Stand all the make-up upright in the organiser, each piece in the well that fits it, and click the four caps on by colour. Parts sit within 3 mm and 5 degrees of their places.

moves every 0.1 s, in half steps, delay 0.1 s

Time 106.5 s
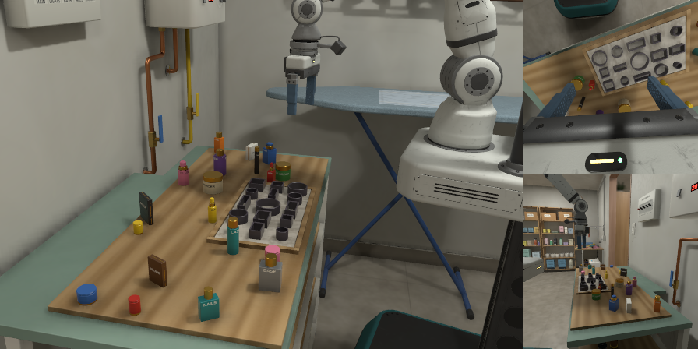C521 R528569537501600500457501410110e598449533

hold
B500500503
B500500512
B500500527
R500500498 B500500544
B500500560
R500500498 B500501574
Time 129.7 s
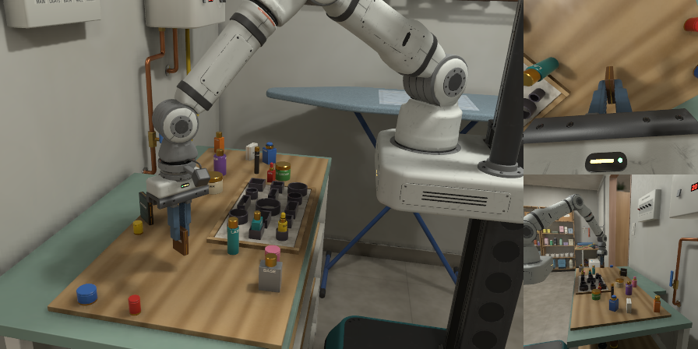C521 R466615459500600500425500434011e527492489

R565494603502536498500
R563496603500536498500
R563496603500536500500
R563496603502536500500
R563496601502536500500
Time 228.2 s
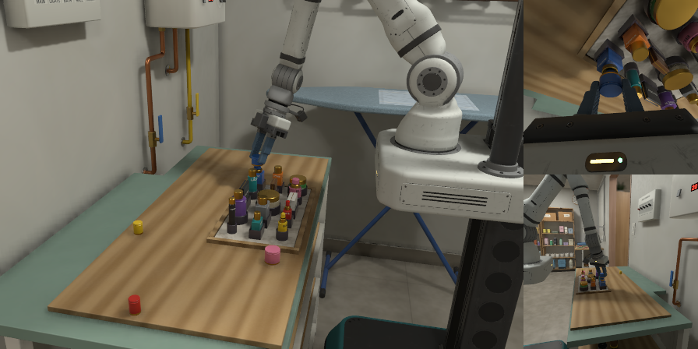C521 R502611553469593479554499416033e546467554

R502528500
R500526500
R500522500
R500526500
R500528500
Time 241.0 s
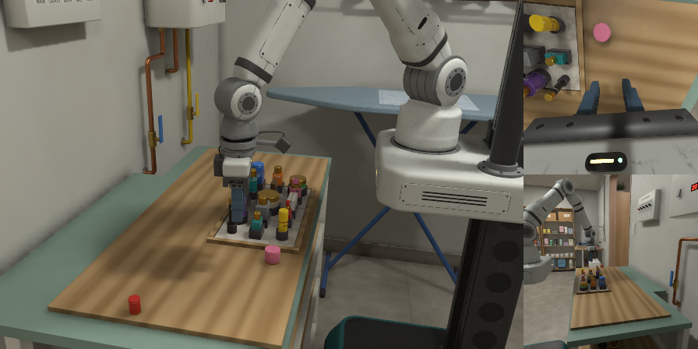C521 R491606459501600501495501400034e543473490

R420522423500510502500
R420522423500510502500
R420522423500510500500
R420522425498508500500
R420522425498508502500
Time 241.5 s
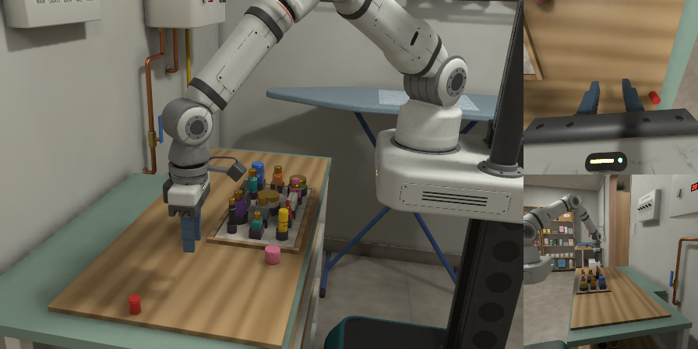C521 R471612440501600501487502401034e532492480

R422522425498508502500
R425524426498510500500
R430526433498508500500
R449522454
R472518473500502502500
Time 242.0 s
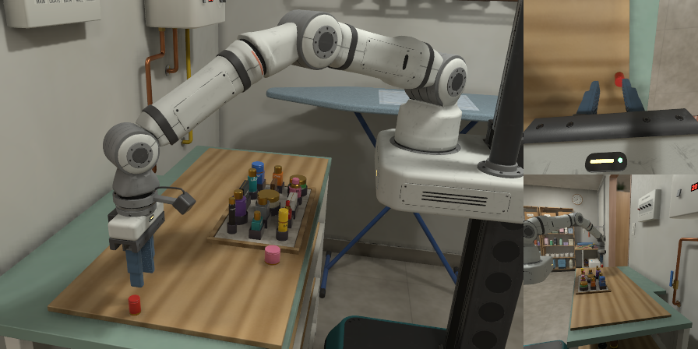C521 R452619422501600501480501402034e523520471

R488508490
R497504497
hold
hold
hold
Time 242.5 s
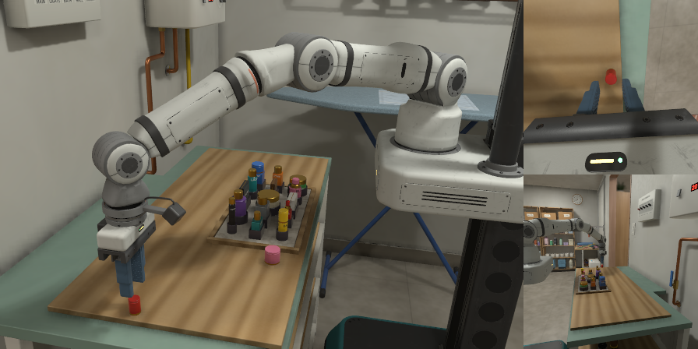C521 R450621420501600501479501402034e522530469

R500510500
R500524500
R500540500
R500544500
R500538500
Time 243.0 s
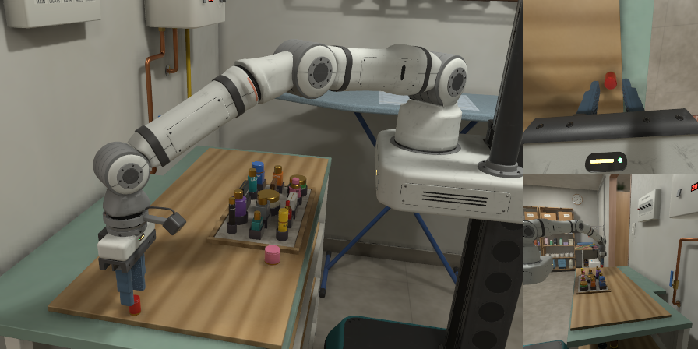C521 R450626420501600501479501402034e521533469

R500526500498500500466
R500514500
hold
R500502500
hold
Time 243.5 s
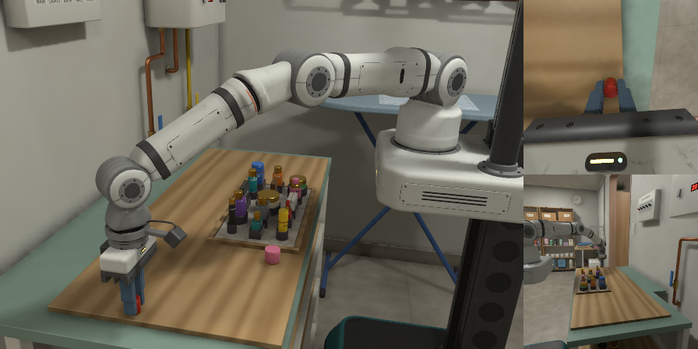C521 R450631420501600500479500402019e521537469

hold
R503488503
R511472512
R530458532
R549454557
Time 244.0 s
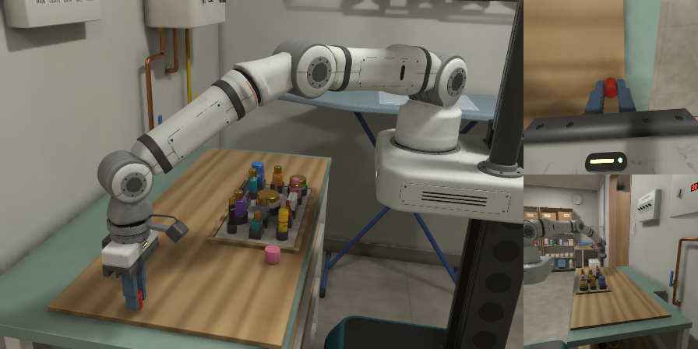C521 R451628422500600500479500402019e521533470

R566458576
R574466584
R578474587
R580478587
R578480587
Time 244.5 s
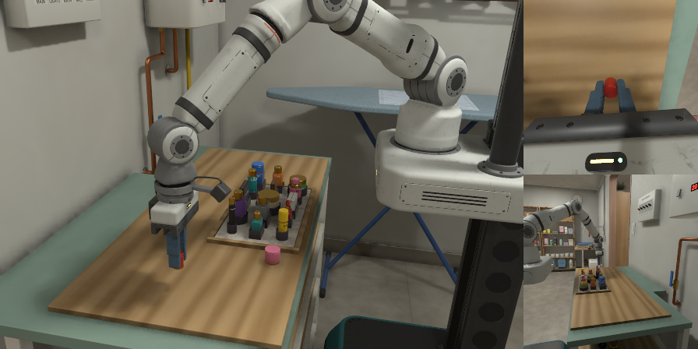C521 R468619441500600500479500402019e527501478

R579482589
R579482589
R579482589
R578482587
R578482587
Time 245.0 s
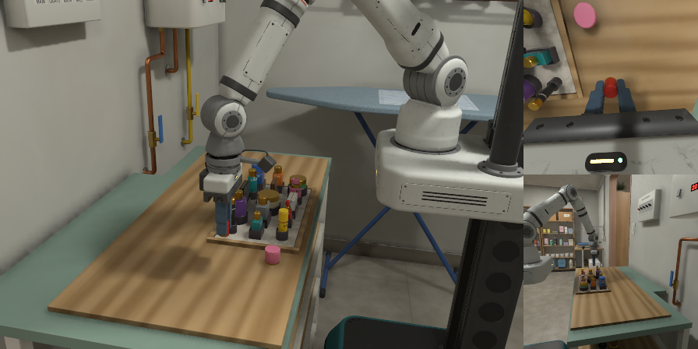C521 R488614463500600500479500402019e536481489

R578482587
R578482587
R578484587
R576484588
R574488584
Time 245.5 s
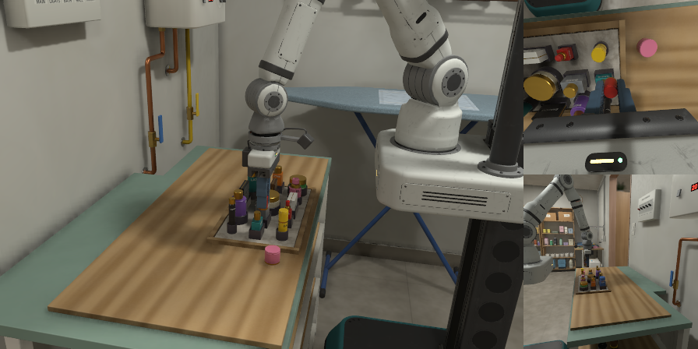C521 R508609486500600500479500402019e545468501

R567494575
R548504553
R527512531
R511510512
R503506503502500500500
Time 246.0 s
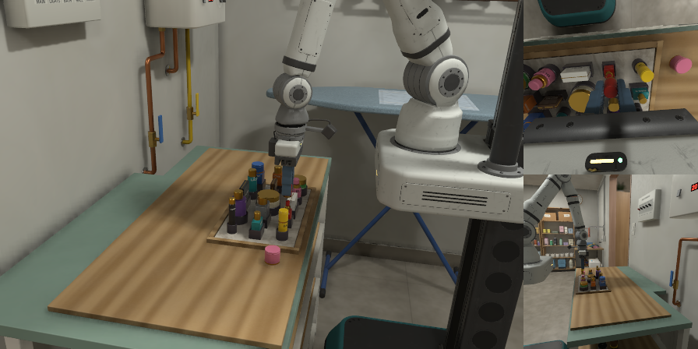C521 R520609500501600500479500402019e549462509

R500500500
hold
hold
R500512500
R500524500
